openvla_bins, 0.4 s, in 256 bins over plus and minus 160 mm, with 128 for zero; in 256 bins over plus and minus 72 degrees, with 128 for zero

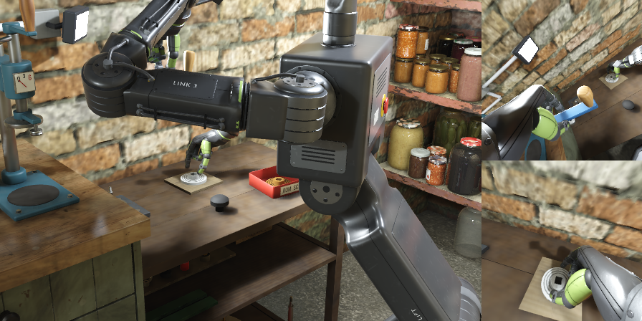R -143 21 1838, -35 93 9, -61 -30 74, 33, tips 15 14 124, 15 79 125, 6 44 74, -10 40 66, -22 39 60. L -171 -197 1356, 0 92 39, 67 29 -69, 6, tips 14 -33 123, 15 -62 125, 7 -45 63, -10 -43 56, -22 -42 51. Base. Camera 750, 1 -93 -37

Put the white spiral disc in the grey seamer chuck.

129 135 131 128 128 129 87 128 128 128 128 128 128 128 128 128 128 128 128 128 128 128 128 128 128 128 128 128 0 129 128 129 128 128 127 128 128 128 128 128 128 128 128 128 128 128 128
